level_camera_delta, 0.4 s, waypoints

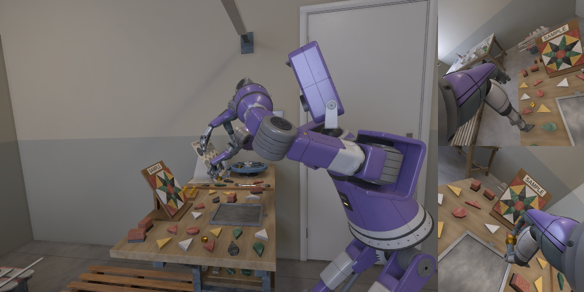R -14 322 1133, 0 100 0, -99 0 13, 11, tips 17 29 107, 18 63 108, 6 45 63, -10 43 55. L -2 137 914, 0 100 0, 99 0 13, 96, tips 15 12 123, 21 -106 124, 4 -106 125, -13 -107 122. Base. Camera 480, -1 15 99, 100 5 0

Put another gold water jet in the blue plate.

R500500500500500500489t500505497i501492497m500499500r500499501 L500500500500500500500 B476437500
